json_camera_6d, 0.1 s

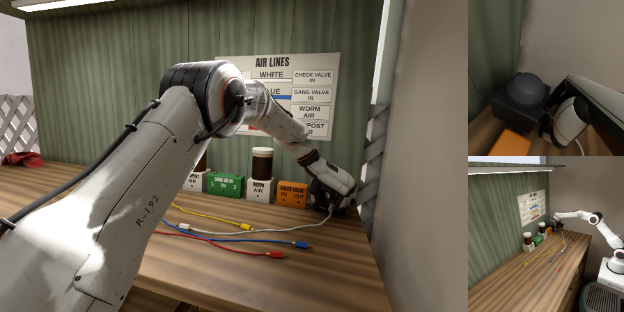R 308 174 790, 5 91 41, 94 9 -31, 0, tips 22 51 154, 26 78 157, 10 64 89, -14 61 79, -32 59 72. Base. Camera 329, 4 -98 -19
{"arm": {"position": [0.308, 0.174, 0.790], "rotation": [0.323, -0.406, 0.855, 0.945, 0.090, -0.315], "gripper": 0.000, "thumb": [0.022, 0.051, 0.154], "index": [0.026, 0.078, 0.157], "middle": [0.010, 0.064, 0.089], "ring": [-0.014, 0.061, 0.079], "little": [-0.032, 0.059, 0.072]}, "base": [0.000, 0.000, 0.000]}

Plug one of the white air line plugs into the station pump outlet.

{"arm": {"position": [0.308, 0.173, 0.788], "rotation": [0.325, -0.406, 0.854, 0.944, 0.091, -0.316], "gripper": 0.000, "thumb": [0.022, 0.050, 0.154], "index": [0.026, 0.079, 0.157], "middle": [0.010, 0.064, 0.089], "ring": [-0.014, 0.061, 0.078], "little": [-0.031, 0.059, 0.072]}, "base": [0.000, 0.000, 0.000]}
